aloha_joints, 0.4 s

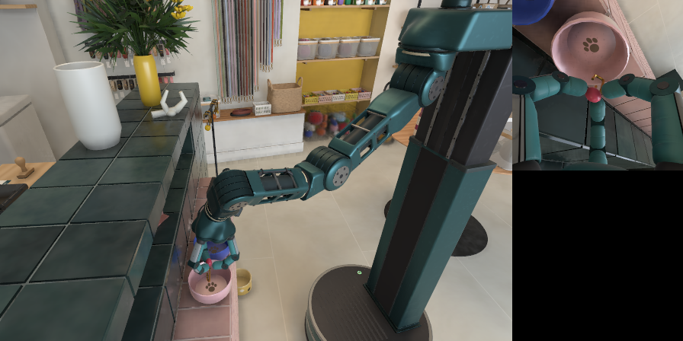R joints -19 57 49 -34 -96 -86, 677 159 94, 20 18 -96, -24 96 13, 18, tips 0 -22 136, 13 7 136, -13 7 136. Torso joints 638. Camera 686 635 642, -22 -83 -52, -97 26 0
[-0.335, 0.992, 0.860, -0.595, -1.676, -1.493, 0.12, 0.000, -0.022, 0.136, 0.013, 0.007, 0.136, -0.013, 0.007, 0.136, 0.638]

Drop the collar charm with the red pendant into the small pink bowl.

[-0.320, 0.967, 0.789, -0.583, -1.587, -1.488, 0.02, 0.000, -0.020, 0.135, 0.008, 0.006, 0.134, -0.008, 0.006, 0.134, 0.638]
